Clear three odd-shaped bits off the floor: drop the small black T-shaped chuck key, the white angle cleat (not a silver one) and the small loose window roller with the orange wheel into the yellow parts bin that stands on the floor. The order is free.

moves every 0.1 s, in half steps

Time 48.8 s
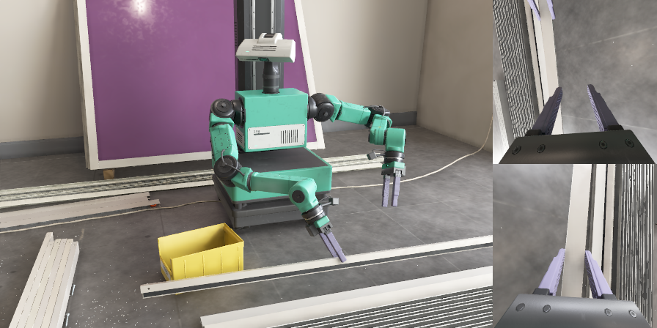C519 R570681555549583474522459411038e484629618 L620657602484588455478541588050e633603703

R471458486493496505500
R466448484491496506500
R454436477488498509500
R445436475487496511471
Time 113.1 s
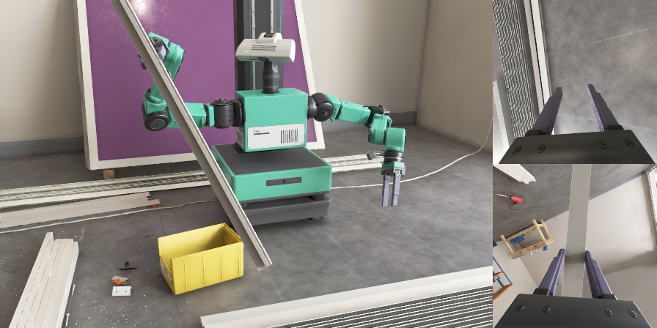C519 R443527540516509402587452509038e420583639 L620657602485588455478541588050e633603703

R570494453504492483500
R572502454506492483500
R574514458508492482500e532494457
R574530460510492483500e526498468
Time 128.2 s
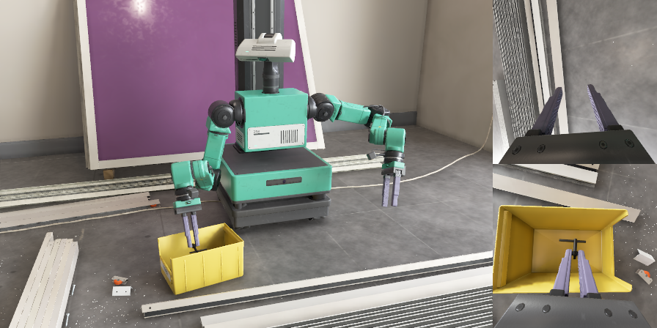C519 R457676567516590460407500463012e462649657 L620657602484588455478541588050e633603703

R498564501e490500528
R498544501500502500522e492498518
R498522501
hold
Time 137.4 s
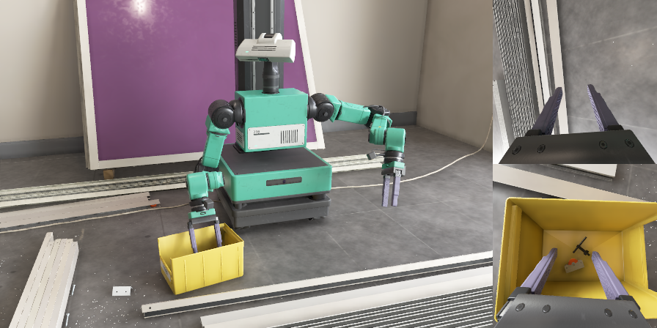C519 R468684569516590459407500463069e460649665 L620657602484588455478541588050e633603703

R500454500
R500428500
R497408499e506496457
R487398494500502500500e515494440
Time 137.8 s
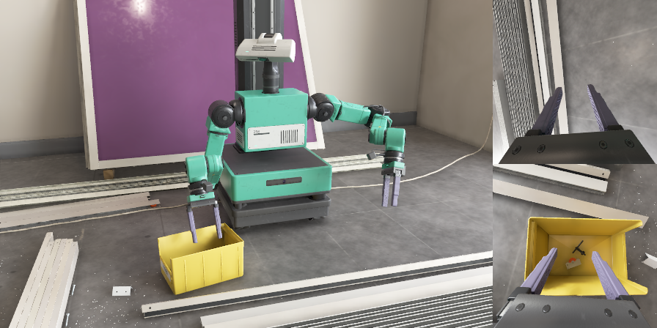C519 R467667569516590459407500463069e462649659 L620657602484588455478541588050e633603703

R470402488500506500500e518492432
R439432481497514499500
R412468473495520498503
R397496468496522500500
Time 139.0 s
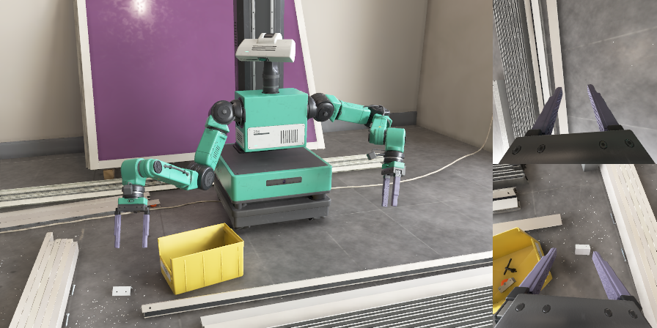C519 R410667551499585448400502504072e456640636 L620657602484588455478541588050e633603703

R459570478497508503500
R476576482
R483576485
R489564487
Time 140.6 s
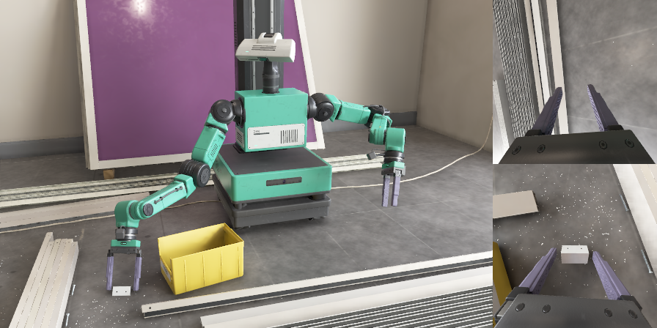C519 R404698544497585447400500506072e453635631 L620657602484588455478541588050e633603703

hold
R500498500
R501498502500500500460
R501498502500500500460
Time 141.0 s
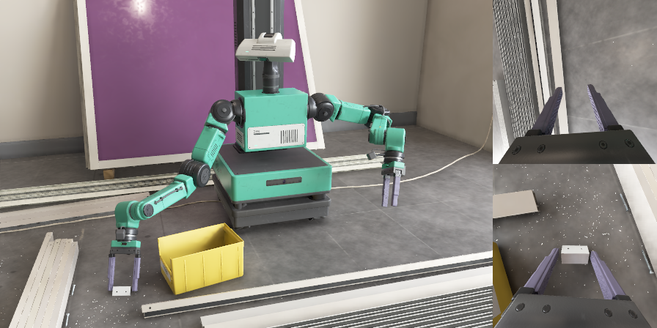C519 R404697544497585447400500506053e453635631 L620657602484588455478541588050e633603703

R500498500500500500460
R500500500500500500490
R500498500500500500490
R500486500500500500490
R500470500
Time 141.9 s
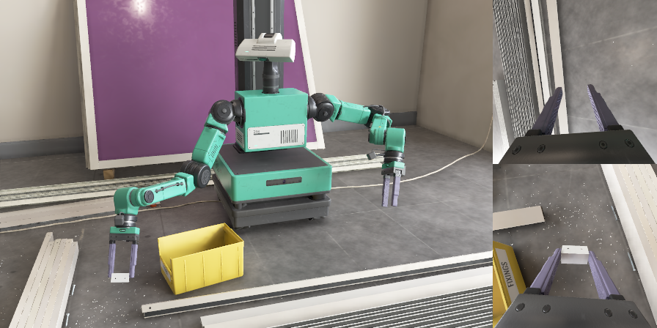C519 R404684544497585447400500506053e453636632 L620657602484588455478541588050e633603703

R500448500
R501464502
R500482500
hold
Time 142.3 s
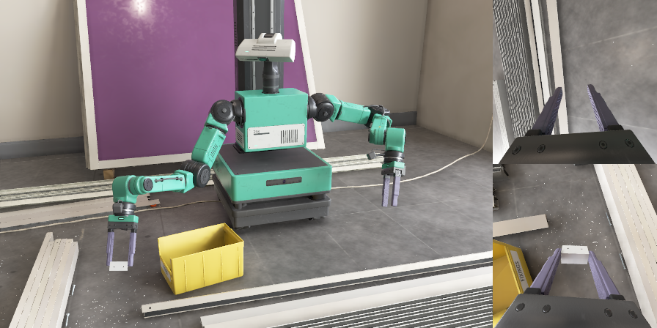C519 R404676544497585447400500506053e453635632 L620657602484588455478541588050e633603703

R500498500
hold
R503496501
R513482506500496500500
R526464511500492500500
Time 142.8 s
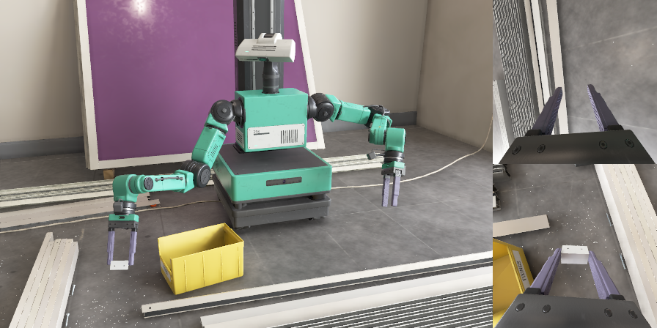C519 R405675545497585447400500505053e453636632 L620657602484588455478541588050e633603703

R543442517502490499500
R561430523504486500500
R578432529504482500500e519514510
R591444535506478500500
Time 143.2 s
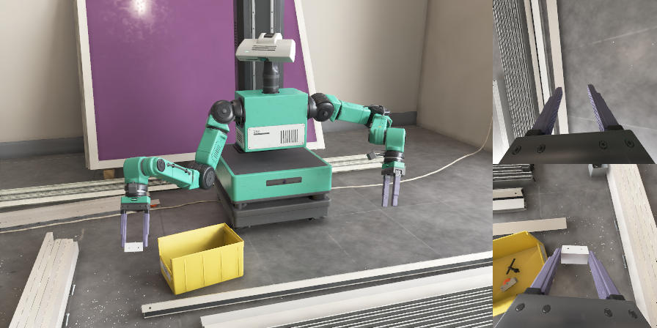C519 R417661549501586449400499495053e457639634 L620657602484588455478541588050e633603703

R601458537506476500500
R604470540506474500500
R607480542508474499500e533518517
R607490542508474499500e519520527
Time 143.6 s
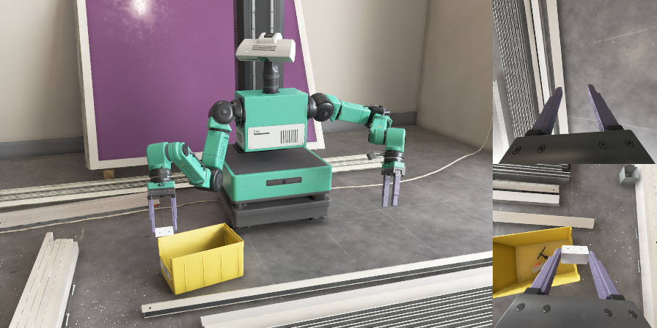C519 R439654557509588453403498478053e465643637 L620657602484588455478541588050e633603703

R598514536506476500500e506522543
R583542531506480498500e494522556
R556568523504486499500e486518562
R530584512502492499500e481514559
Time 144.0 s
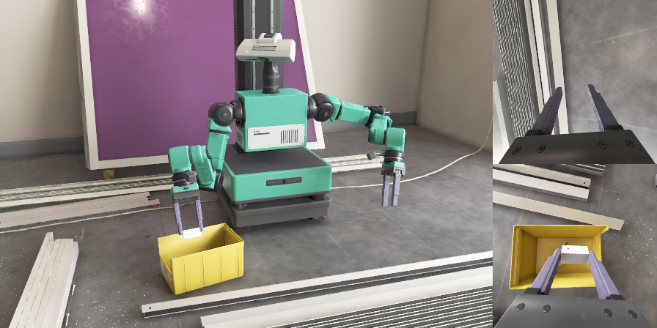C519 R457662564515590458407499464053e464648649 L620657602484588455478541588050e633603703

R512590504e488510550
R503588501e490506540
R501572502e493502531
R501550502500500500522e497502519
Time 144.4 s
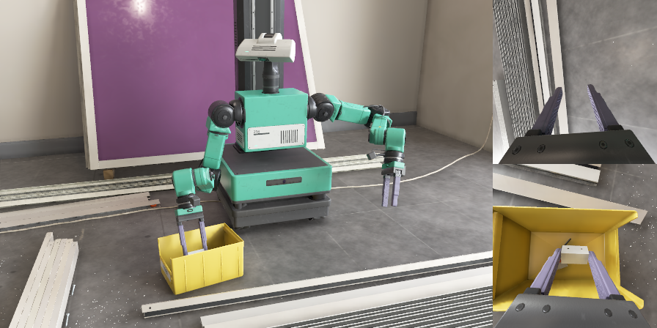C519 R458681564516590459407500463053e462649658 L620657602484588455478541588050e633603703

R498526501
hold
R500498500
hold
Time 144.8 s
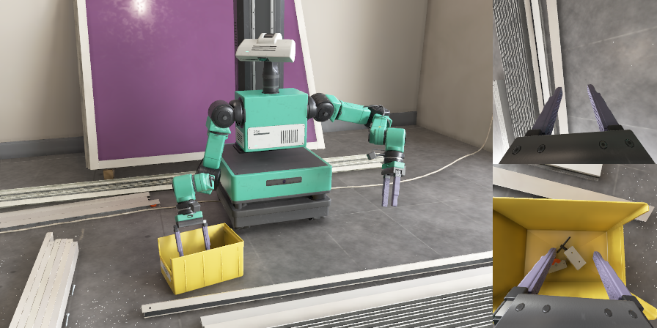C519 R458684564516590459407500463075e462649658 L620657602484588455478541588050e633603703

hold
hold
R500478500 L485502489
R500454500 L471508475e508488471
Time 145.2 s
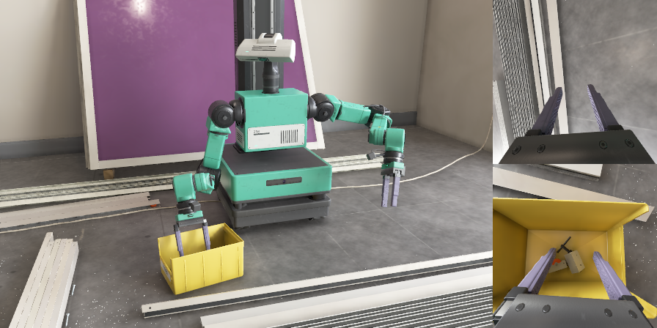C519 R458683564516590459407500463075e462649658 L618658601484588455478541589050e633601702

R500426500e507496474 L459512462
R497406499e514496458 L440516446
R488396498e505488447 L430518437
R476398494500500500504e489480440 L427518434
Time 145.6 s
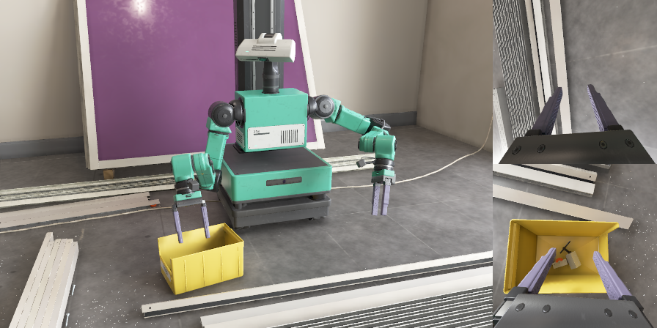C519 R457664564516590459407500463075e463648650 L607662590484588456478541589050e629616690

R454410488e474472439 L424518433
R438430484500500500506e465468445 L424518433500502500500
R445450485 L427518434
R460468490 L427520434
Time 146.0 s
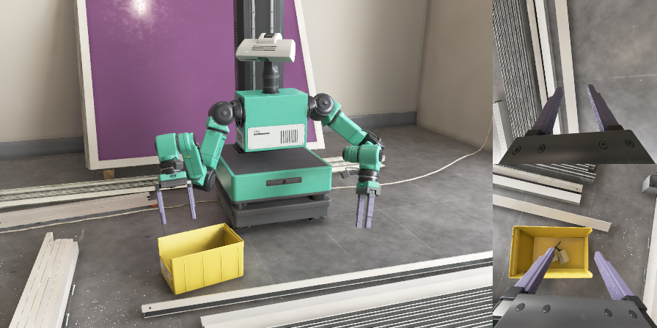C519 R446648561516590459407500463080e457642639 L590666576484589457479540589050e619627672

R479484495 L432524437
R493494498500500500500 L438530441
L449542447
L462554453
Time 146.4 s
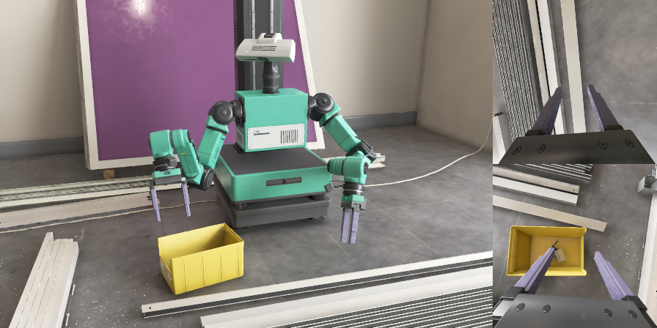C519 R444647561516590459407500463080e456640637 L576673563484589457479540589050e607631659

L478562461498500501500
L488562470
L496554478
L499542486
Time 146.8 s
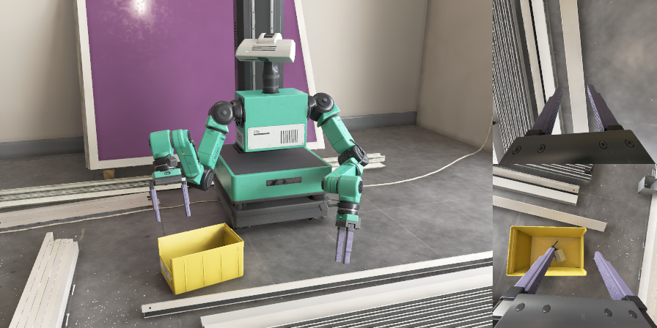C519 R444647561516590459407500463080e456640637 L571685556484589457480540589050e599632654

L502522493
hold
L503500501
hold
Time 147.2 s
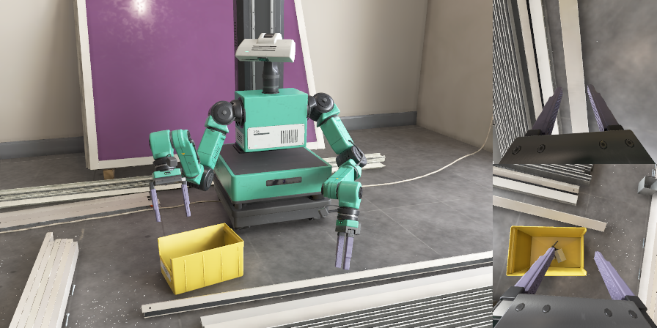C519 R444647561516590459407500463080e456640637 L571688555484588456479540589050e598633653

hold
hold
L499508496
L496518491498498501497
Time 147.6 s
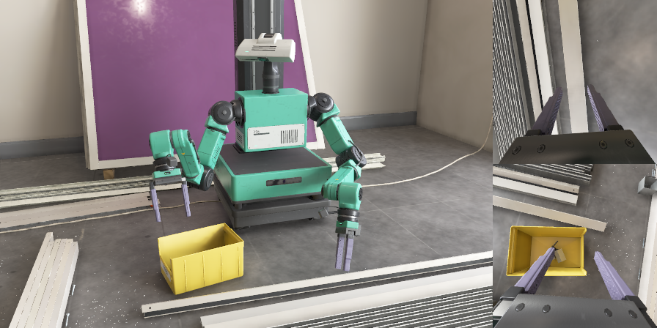C519 R444647561516590459407500463080e456640637 L571690554484588456479540589050e597633653

L496522489e489496489
L497520488500500500497e491494488
L498516490
L497512493500500500497
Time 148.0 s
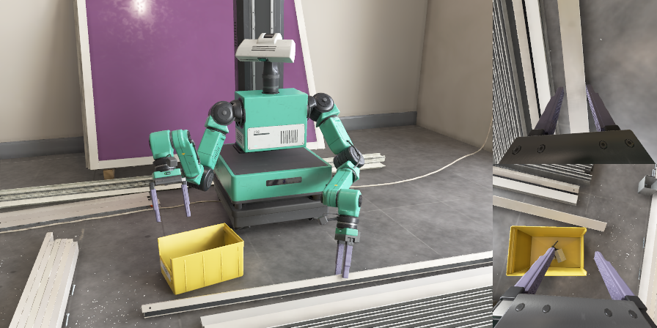C519 R444647561516590459407500463080e456641637 L571694552484588456479540589041e595632651

L499508496
L499504496
L499502498
hold
hold
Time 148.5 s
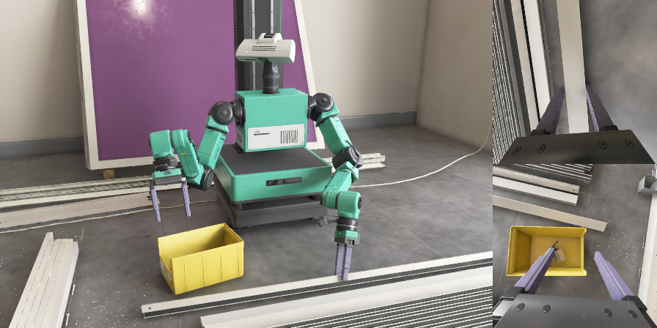C519 R444647561516590459407500463080e456641637 L570695551484588456479541589041e594632650

L500498500498500501460
hold
L500498500500500500500
hold
L501496502
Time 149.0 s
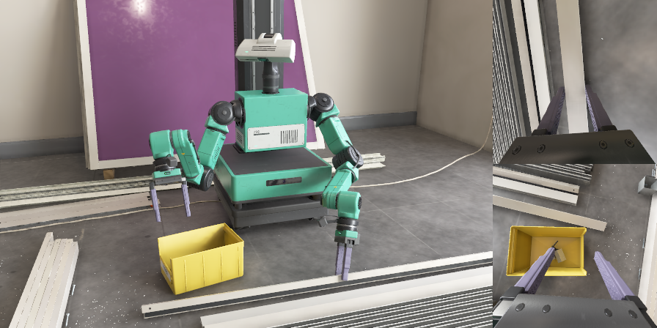C519 R444647561516590459407500463080e456641637 L570695551484588455479541589039e594632650

L499492503
L499488503
L499482503
L501474502
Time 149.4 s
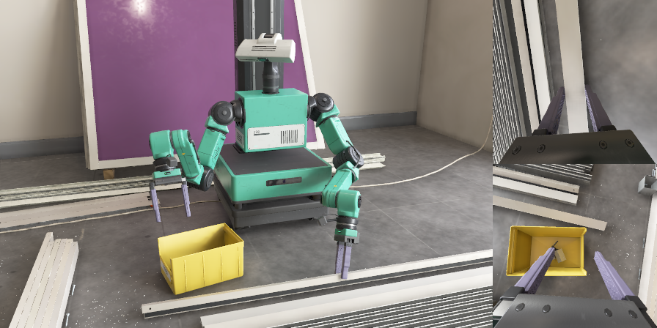C519 R444647561516590459407500463080e456641637 L570694552484588456478540589038e594632650

L499470503
L500470504
L500476504
L499482503
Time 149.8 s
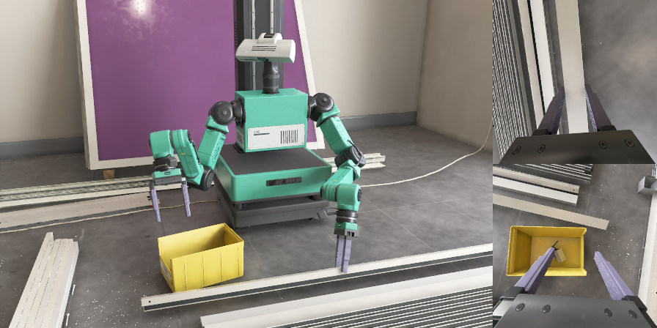C519 R444647561516590459407500463080e456641637 L570689553484588456478541589038e596632651

hold
hold
hold
L514496499
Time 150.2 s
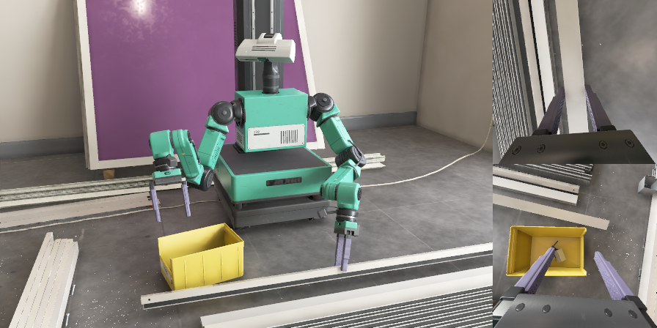C519 R444647561516590459407500463080e456641637 L570688553484588456479540589038e597632651

L530496499
L548494501
L559494502
L569494501499496498500
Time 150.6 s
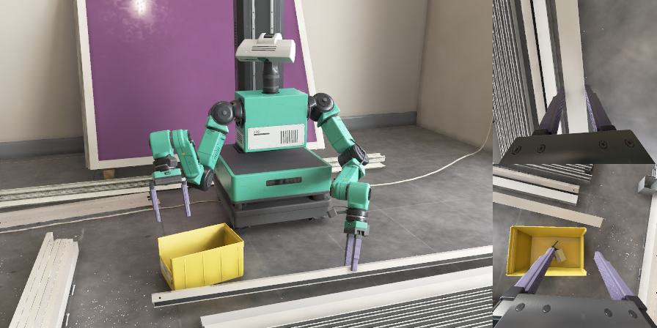C519 R444647561516590459407500463080e456641637 L579688553483588456479541589038e600631653

L571494500
L574494501499496498500e525484503
L572496502
L569498501
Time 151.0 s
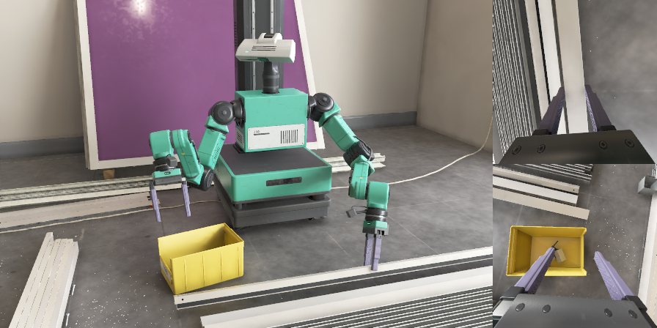C519 R444647561516590459407500463080e456640637 L595688553484588456478541589038e605628653

L562502499
L545510493
L525522492
L509522494
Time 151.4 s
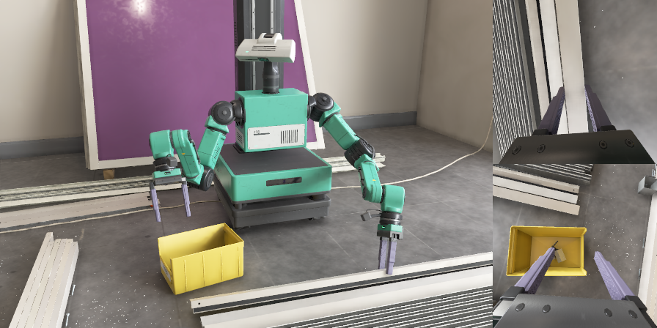C519 R444647561516590459407500463080e456640637 L605692552484588456478541589038e604626651

L501518497497500499510
L499510498
hold
hold
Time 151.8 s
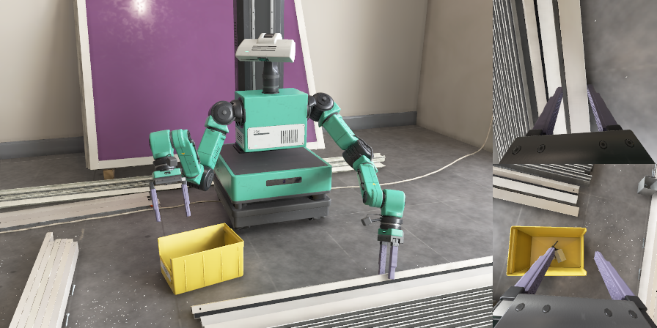C519 R444647561516590459407500463080e456640637 L605695551484588455478542588048e603626650

L499500503
hold
hold
hold
L503484507
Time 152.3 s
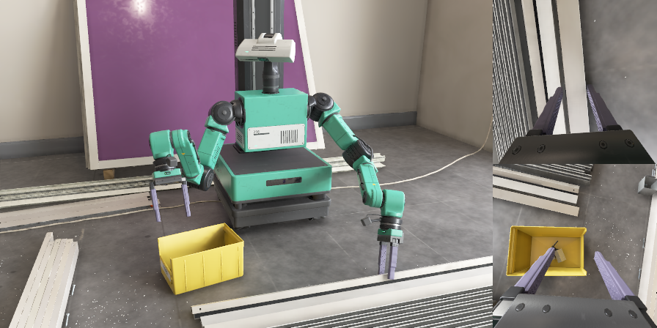C519 R444647561516590459407500463080e456640637 L605695551484588455478542588048e603626650

L504468516
L507452523
L509442529500500500504
L507428534e545488538
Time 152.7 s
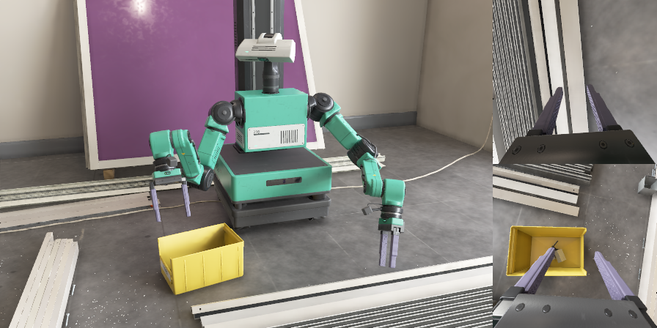C519 R444647561516590459407500463080e456640637 L606686556485588454478542588050e610627657

L505420539501500502514
L497418546
L490422551503502501512
L488426552
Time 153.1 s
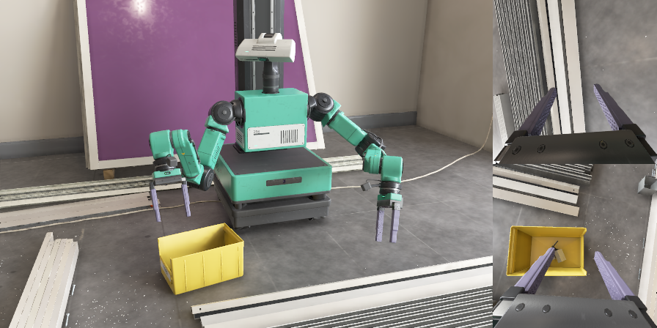C519 R444647561516590459407500463080e456640637 L606669565485588455478542588076e619624666

L487434548500500500504
L489452539
L493466526
L496482512
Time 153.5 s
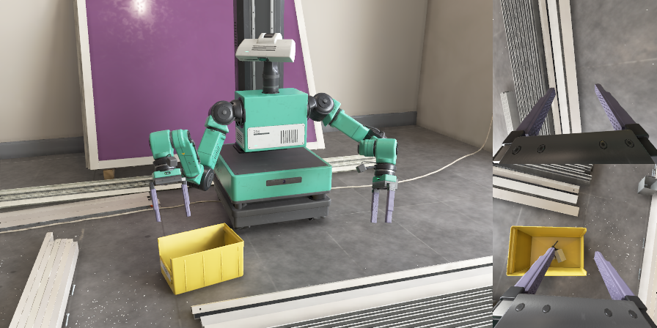C519 R444647561516590459407500463080e456640637 L604658574485588455478542588080e624621673

hold
hold
hold
hold
